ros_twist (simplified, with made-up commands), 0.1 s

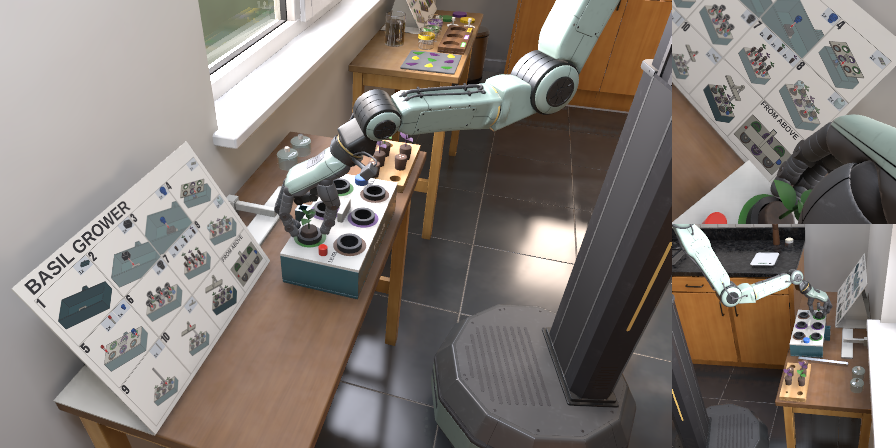R 638 202 108, 0 2 -100, 100 -1 0, 40, tips 19 27 149, 31 86 150, 8 85 149, -13 50 71. Base. Camera 539 1018 730, 5 -80 -60, -100 -5 -1

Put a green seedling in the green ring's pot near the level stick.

twist: {linear: {x: 0.000, y: 0.000, z: 0.000}, angular: {x: 0.00, y: 0.00, z: 0.00}}
gripper: {position: 0.046}
thumb: {thumb_x: 0.000, thumb_y: 0.000, thumb_z: 0.000}
index: {index_x: 0.000, index_y: -0.023, index_z: 0.001}
middle: {middle_x: 0.000, middle_y: 0.000, middle_z: 0.000}
ring: {ring_x: 0.000, ring_y: -0.008, ring_z: 0.020}
cmd_vel: {linear: {x: 0.000, y: 0.000}, angular: {z: 0.00}}
